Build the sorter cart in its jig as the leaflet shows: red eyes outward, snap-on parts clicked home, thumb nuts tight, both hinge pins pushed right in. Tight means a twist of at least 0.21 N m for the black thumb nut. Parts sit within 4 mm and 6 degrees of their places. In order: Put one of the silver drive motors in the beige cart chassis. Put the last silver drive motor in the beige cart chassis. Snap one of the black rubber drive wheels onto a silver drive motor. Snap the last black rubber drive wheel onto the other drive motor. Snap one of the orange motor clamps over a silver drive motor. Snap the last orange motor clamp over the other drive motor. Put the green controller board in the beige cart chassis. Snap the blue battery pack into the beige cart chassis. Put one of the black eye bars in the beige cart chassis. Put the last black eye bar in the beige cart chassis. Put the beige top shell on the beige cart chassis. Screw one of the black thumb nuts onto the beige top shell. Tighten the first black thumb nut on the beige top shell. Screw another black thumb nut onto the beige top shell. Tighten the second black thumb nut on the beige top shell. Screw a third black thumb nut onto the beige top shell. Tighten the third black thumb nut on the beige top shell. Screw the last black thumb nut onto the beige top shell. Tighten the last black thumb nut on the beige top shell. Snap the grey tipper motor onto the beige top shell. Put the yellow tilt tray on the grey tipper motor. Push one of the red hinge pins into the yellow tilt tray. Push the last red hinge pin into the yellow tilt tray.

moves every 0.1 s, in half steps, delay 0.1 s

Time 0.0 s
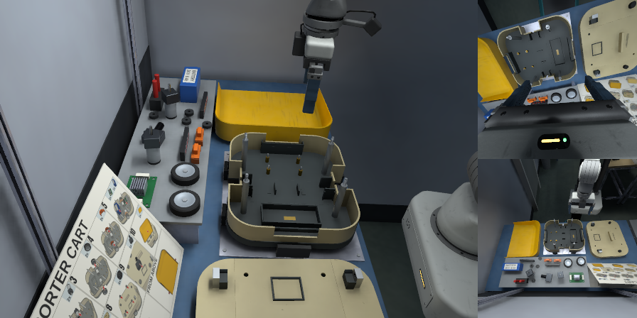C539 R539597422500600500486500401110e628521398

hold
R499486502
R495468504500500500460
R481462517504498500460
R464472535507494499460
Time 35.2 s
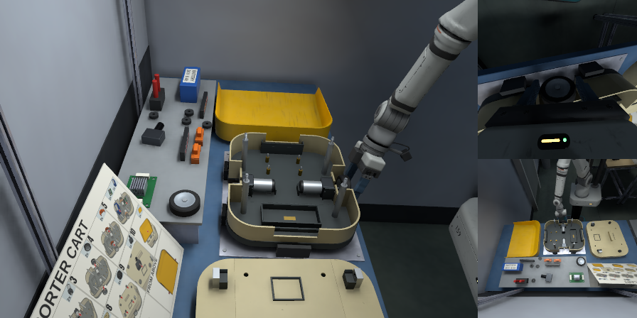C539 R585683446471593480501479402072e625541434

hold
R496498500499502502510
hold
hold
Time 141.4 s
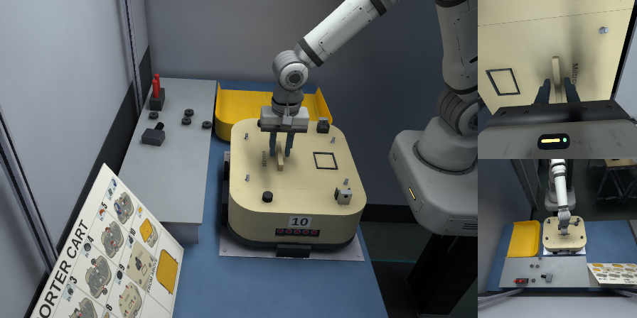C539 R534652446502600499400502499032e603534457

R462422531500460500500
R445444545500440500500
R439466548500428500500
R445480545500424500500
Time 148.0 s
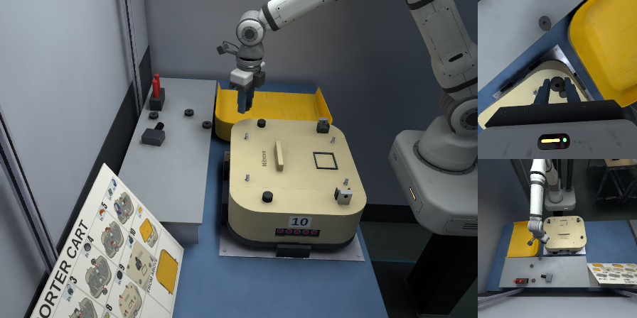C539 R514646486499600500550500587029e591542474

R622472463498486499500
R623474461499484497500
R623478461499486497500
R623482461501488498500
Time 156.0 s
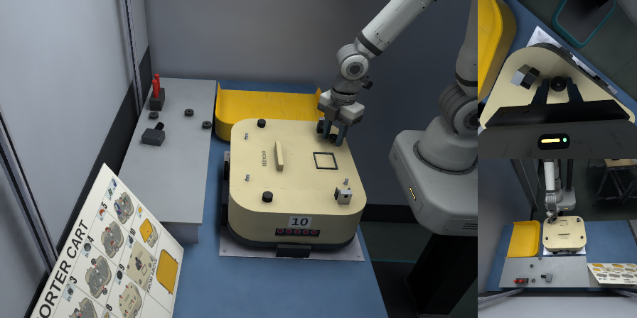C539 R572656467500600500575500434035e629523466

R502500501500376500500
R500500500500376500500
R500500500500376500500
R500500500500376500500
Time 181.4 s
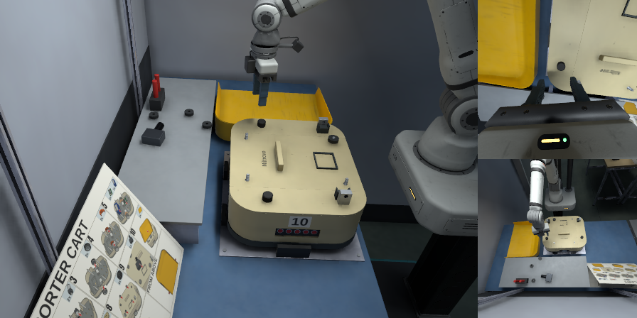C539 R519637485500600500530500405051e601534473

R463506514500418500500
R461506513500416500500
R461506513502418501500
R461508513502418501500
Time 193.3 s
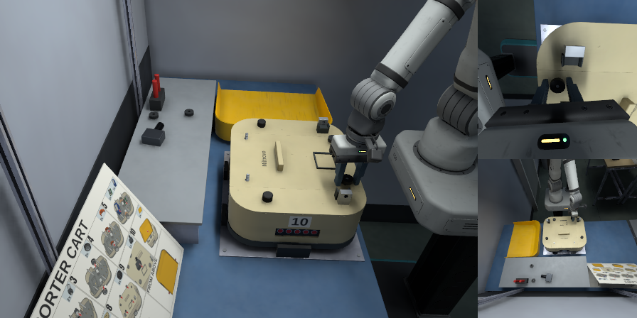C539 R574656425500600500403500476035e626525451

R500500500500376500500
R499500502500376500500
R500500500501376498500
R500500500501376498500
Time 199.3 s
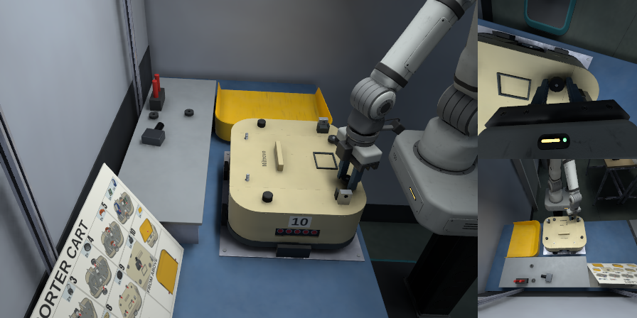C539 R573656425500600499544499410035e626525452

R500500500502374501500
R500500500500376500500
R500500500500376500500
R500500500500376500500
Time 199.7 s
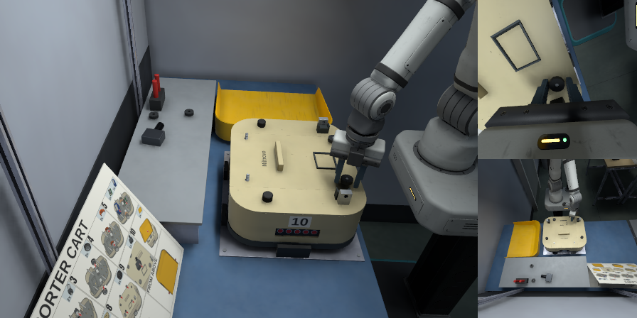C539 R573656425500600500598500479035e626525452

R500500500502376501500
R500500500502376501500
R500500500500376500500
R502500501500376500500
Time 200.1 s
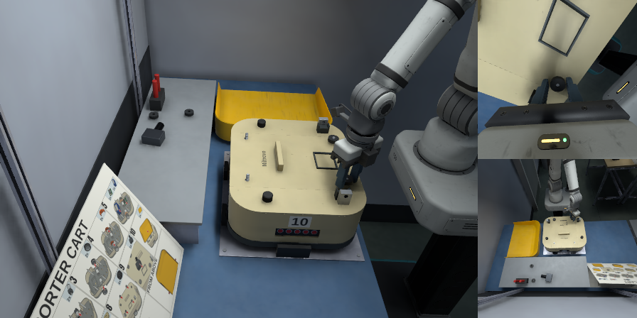C539 R573656425500600500577500563035e626525451

R499498502500392500488
R500498500500474500500
R500500500500566500500
R500500500500616500500
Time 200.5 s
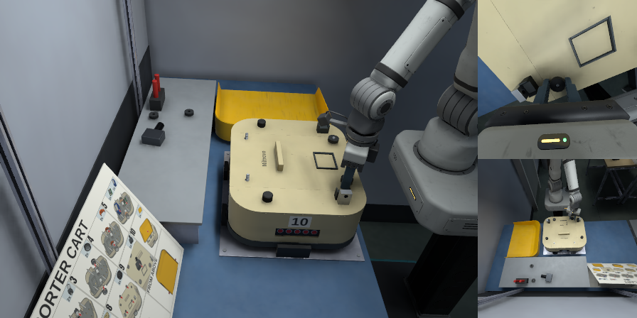C539 R574656425500600500544500590029e626525452

R499500497500624500500
R500500500500624500500
R500500500500624500500
R500500500500626500490
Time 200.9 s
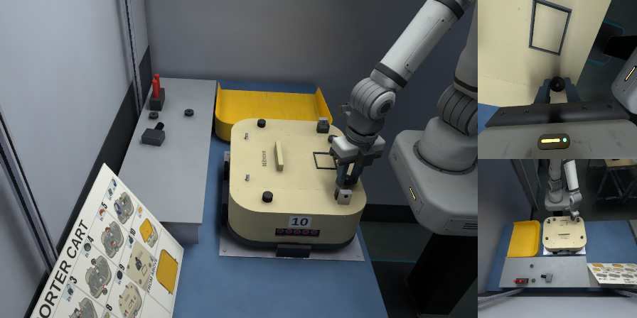C539 R573656425500600500597499523029e626525452

R500500500500626500500
R501500498500624500500
R501500498500624500500
R501500498500624500500
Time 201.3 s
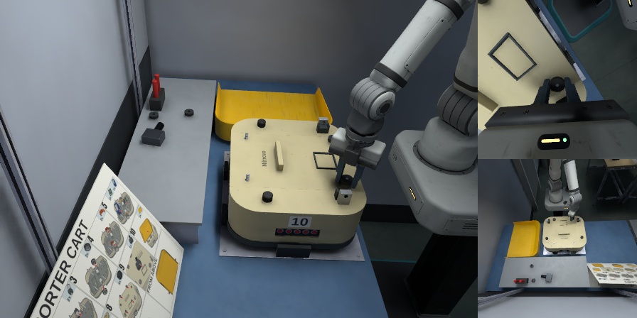C539 R573656425501600500579500438028e625525452

R501500498500624500500
R501500498500624500500
R501500498500624500500
R501500498500624500500
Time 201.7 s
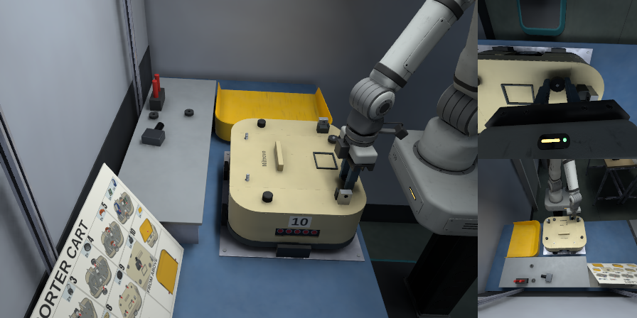C539 R573656425501600500501500400028e625525452

R501500498500626500500
R501500498500626500500
R501500498500624500500
R501498498500624500500
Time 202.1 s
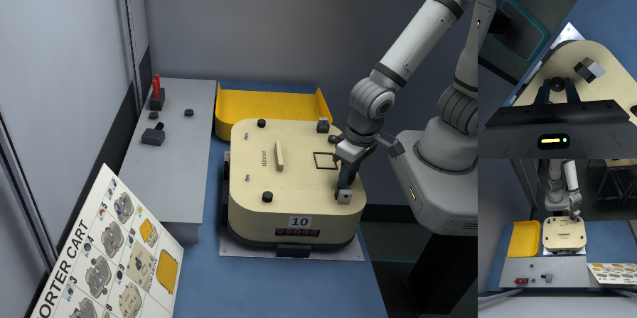C539 R573656425501600500422500437028e625525452

R502498497500624500500
R502498497500624500500
R502498497500624500500
R499498497500624500500
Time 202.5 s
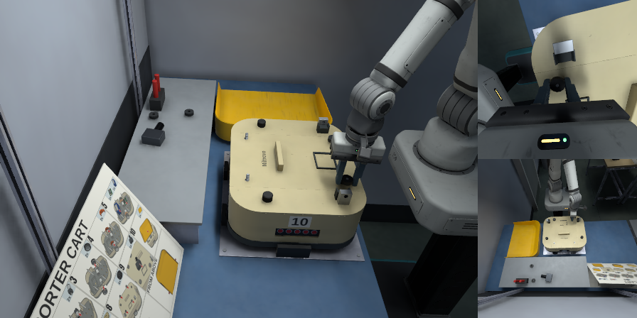C539 R573656425500600500402500521028e626525452

R499498497500616500500
R499498497500576500500
hold
hold
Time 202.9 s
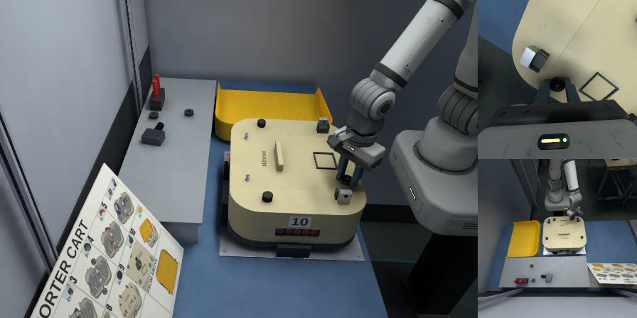C539 R574656425500600500436500577028e625525452

R499498497500500500500
hold
hold
R499498497500448500510
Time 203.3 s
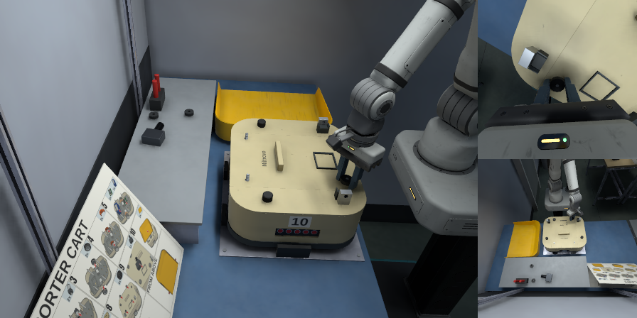C539 R574656425500600500437500578028e625525452

R499498497500398500507
R499498497500376500500
R501500498500374500500
R500500500500376500500
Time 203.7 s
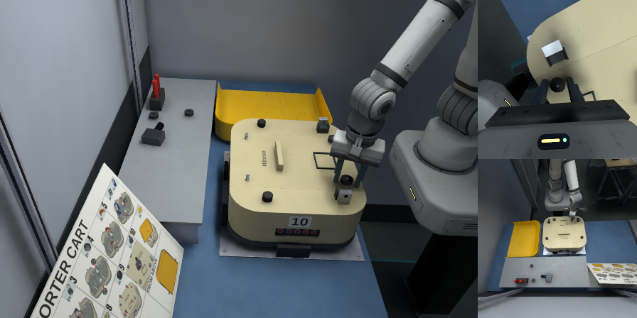C539 R573656425500600500402500521035e625525452

R500500500500376500500
R500500500500376500500
R500500500500376500500
R500498500500376500500
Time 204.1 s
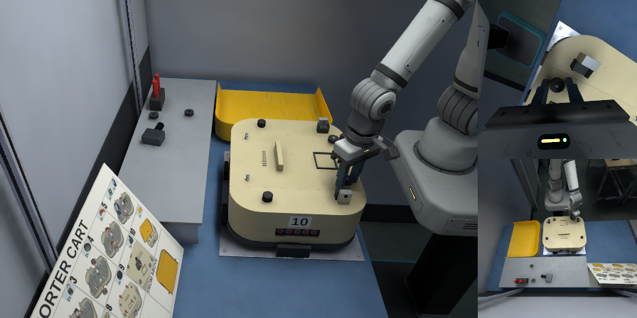C539 R573656425500600500423500437035e626525452

R500498500500376500500
R502500501500376500500
R502500501501376498500
R500500500502376501500
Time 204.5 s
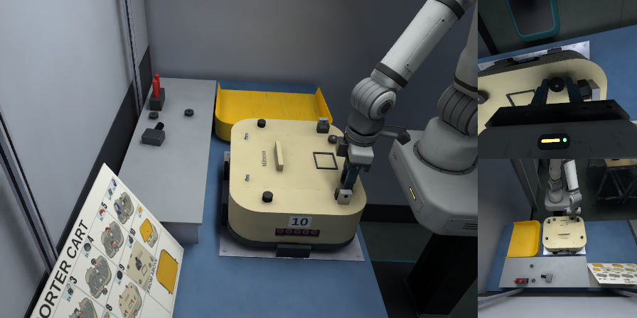C539 R574656425500600500501500400035e626525452

R498500499500376500500
R500500500500376500500
R499500502500376500500
R500500500500374500500
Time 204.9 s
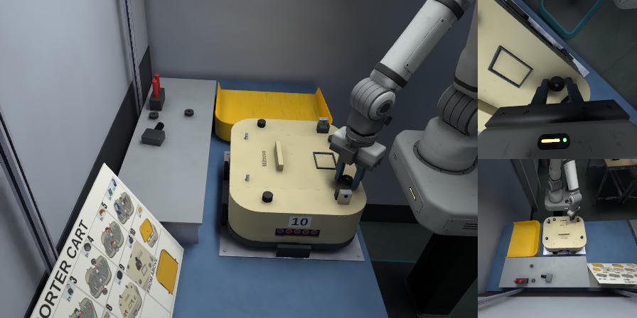C539 R573656425500600500579500438035e625525452

R500500500502374501500
R500500500502376501500
R502498501500376500500
R500498500500376500500
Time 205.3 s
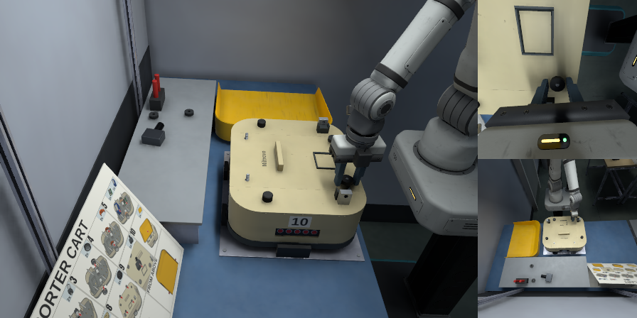C539 R573656425500600500597500523035e625525451

R500500500500376500500
R500500500500376500500
R500500500500392500487
R500500500500476500500
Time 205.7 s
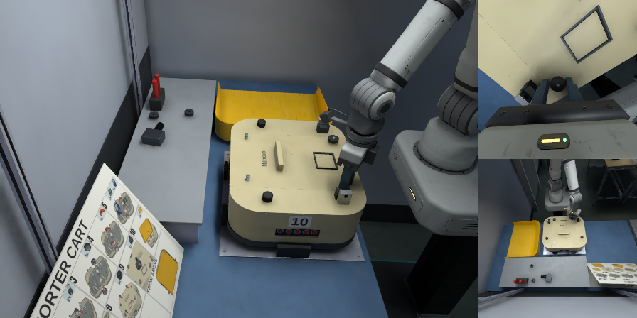C539 R573656425500600500543500590035e626525452

R500500500500566500500
R501500498500614500500
R501500498500624500500
R501500498500626500493
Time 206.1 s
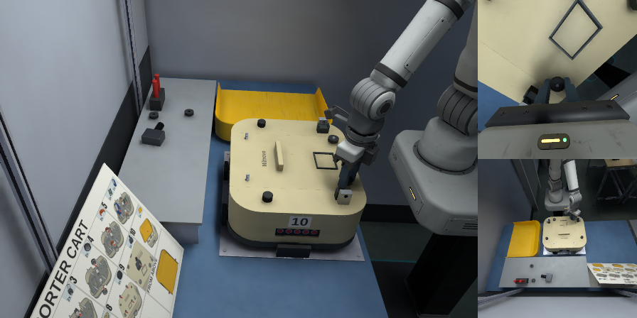C539 R573656425500600500577500564027e625525452

R501500498500628500504
R501500498500628500500
R501500498500626500500
R501500498500626500500
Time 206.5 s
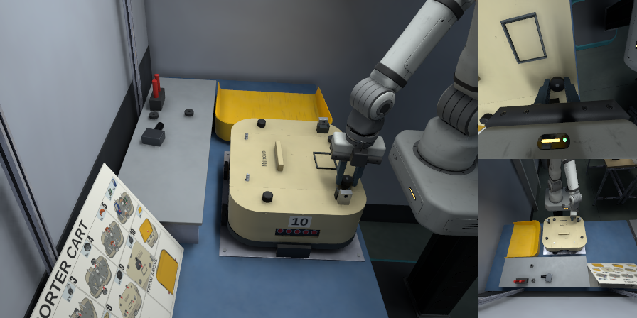C539 R573656425500600500598500479027e625525452

R501500498500626500500
R501498498500626500500
R501498498500626500500
R501498498500626500500
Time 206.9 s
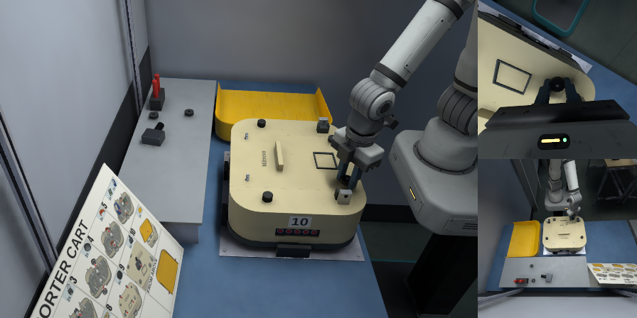C539 R573656425501600500545500411027e625525452

R501498498500626500500
R501498498499626502500
R501498498500626500500
R501498498500626500500
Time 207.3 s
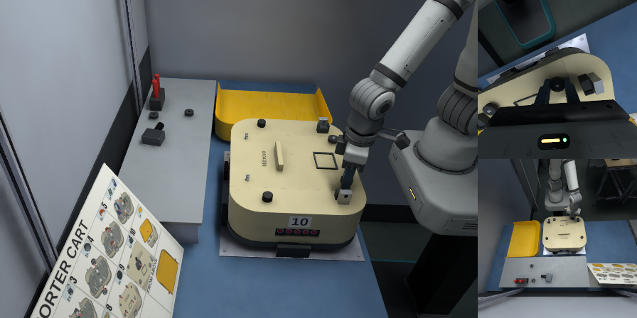C539 R573656425500600500458500409027e625525452

R501498498500626500500
R501498498500626500500
R501498498500626500500
R501498498500626500500
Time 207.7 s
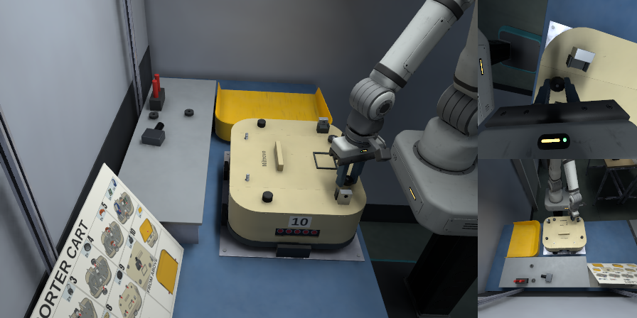C539 R573656425501600500403501476027e625525452

R501498498500626500500
R501498498500626500500
R501498498500618500500
R501498498500578500500
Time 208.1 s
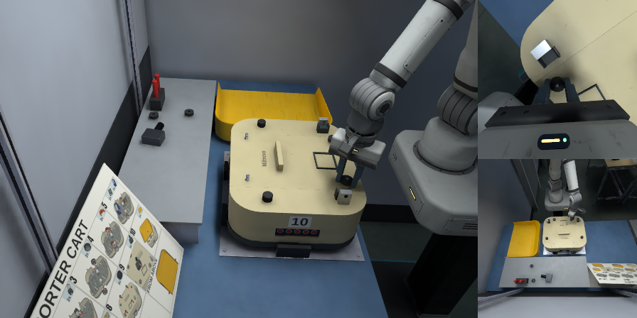C539 R573656425501600500420501560027e625525452

hold
hold
hold
R501498498500452500510
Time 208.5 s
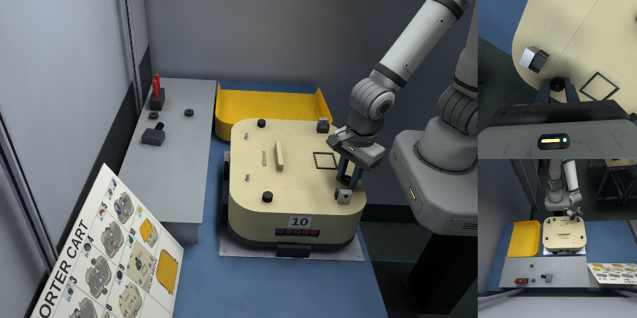C539 R573656425501600500436501577027e625525452

R501498498500402500508
R501498498500378500500
R501498498500376500500
R500500500500376500500
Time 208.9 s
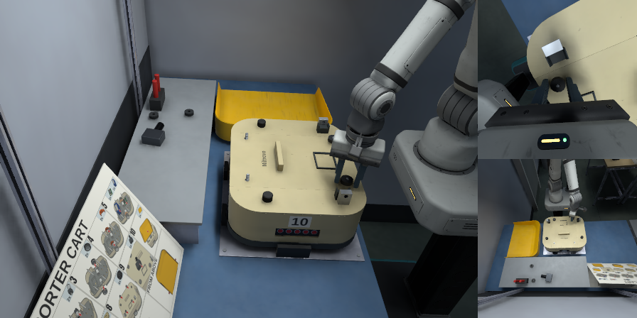C539 R574656425501600500402501521035e625525452

R500500500500376500500
R500500500500376500500
R500500500500374500500
R500500500500374500500
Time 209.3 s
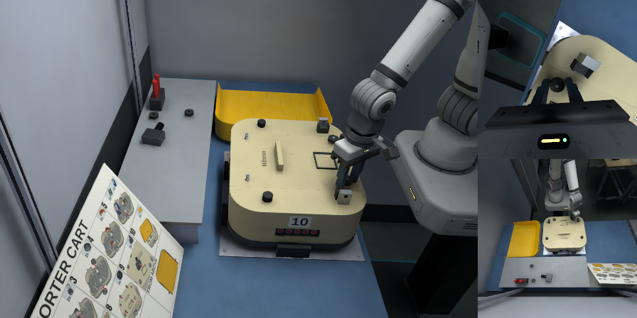C539 R574656425500600500423500437035e626525452

R500500500500376500500
R500498500500376500500
R499498502500376500500
R500500500500376500500
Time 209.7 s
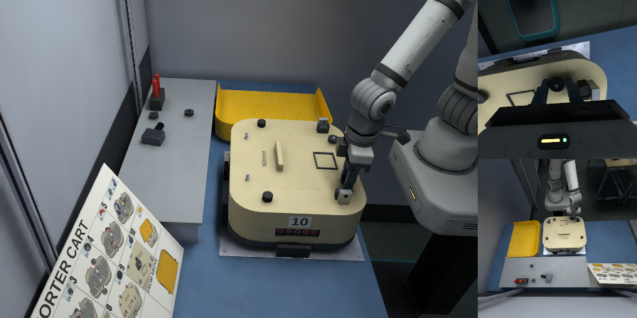C539 R574656425500600500502500400035e626525452

R500500500500376500500
R500500500502376501500
R500500500502376501500
R500500500500376500500
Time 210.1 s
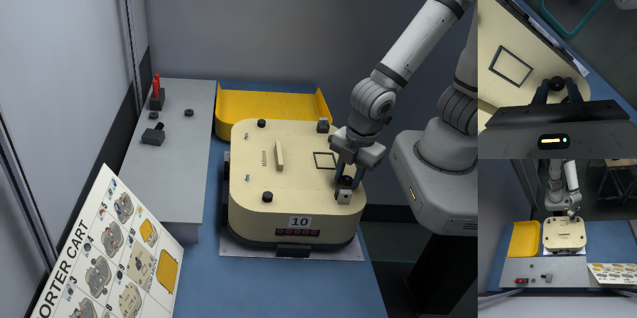C539 R573656425500600500579500439035e626525452

R500500500501376498500
R500500500500376500500
R500500500500376500500
R502498501500376500500
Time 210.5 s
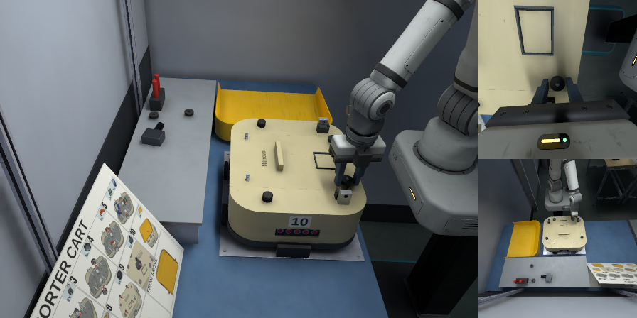C539 R573656425500600500597500523035e625525451

R500498500500376500500
R500500500500376500500
R500500500500392500485
R500500500500474500500
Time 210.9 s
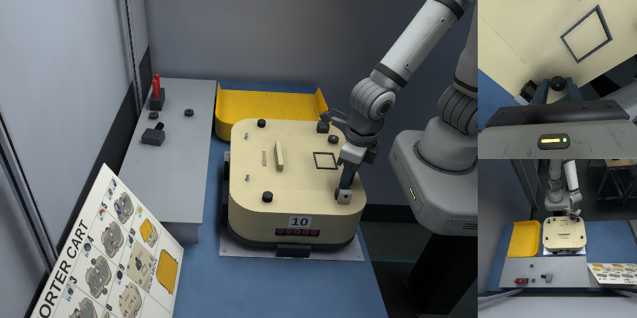C539 R573656425501600500544500590035e625525452

R500500500500566500500
R498500499499614502500
R498500499499626502500
R498500499500626500500
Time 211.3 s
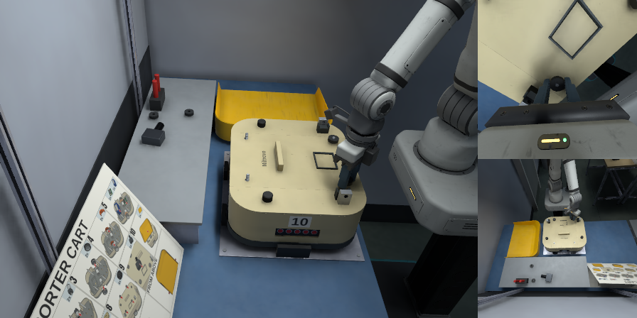C539 R574656425500600500578500563029e625525452

R500500500500624500500
R500498500500624500500
R500498500500626500500
R500498500500626500500
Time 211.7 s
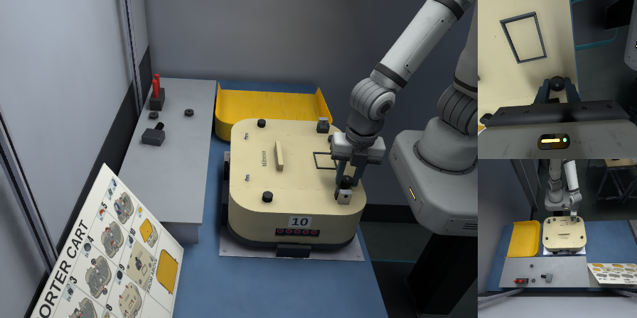C539 R573656425500600500598500478029e625525452

R500498500500624500500
R503498499500624500500
R503498499500624500500
R503498499500624500500
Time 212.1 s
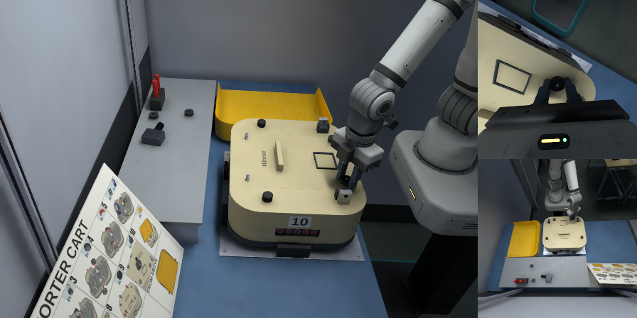C539 R573656425501600500544500410029e625525452

R503498499500624500500
R503498499500624500500
R501498498500624500500
R502498497500624500500
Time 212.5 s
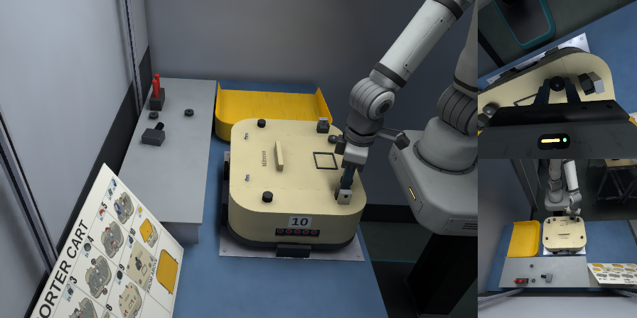C539 R573656425500600500458500409029e625525452

R502498497500624500500
R502498497500626500500
R502498497500626500500
R502498497500624500500
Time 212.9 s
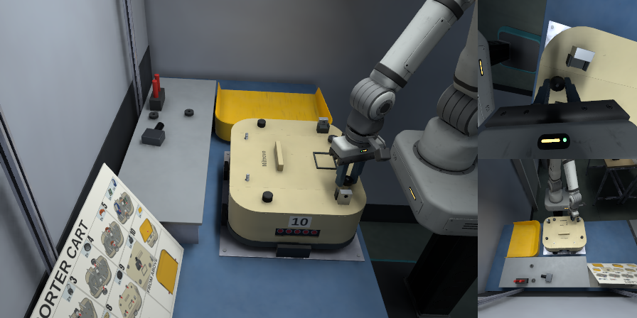C539 R573656425500600500403500477029e625525452

R500498496500624500500
R500498496500624500500
R501498498500616500500
R502498501500576500500
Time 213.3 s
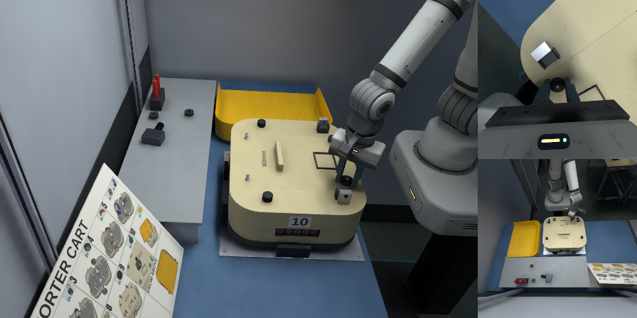C539 R573656425501600500421500561027e625525451

hold
hold
R504498500500502500490
hold
R504498500500494500510
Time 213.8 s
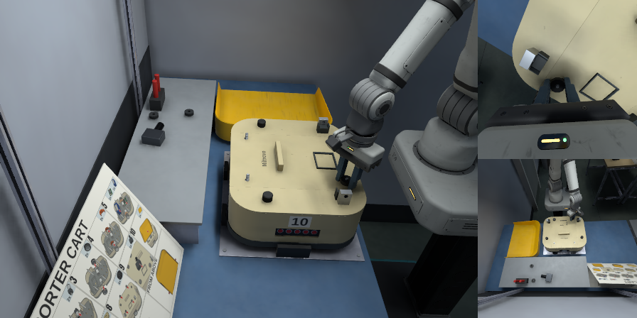C539 R573656425500600500436500577027e625525451

R504498500500452500508
R504498500500404500500
R502498501500378500500
R499500502500376500500
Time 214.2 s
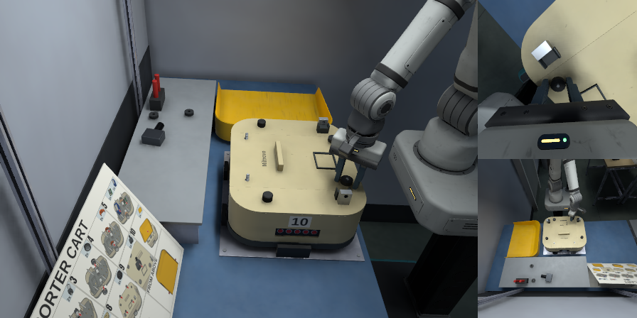C539 R574656425500600500409500542035e626525452

R500500500500376500500
R500500500500376500500
R500500500500376500500
R500500500500376500500
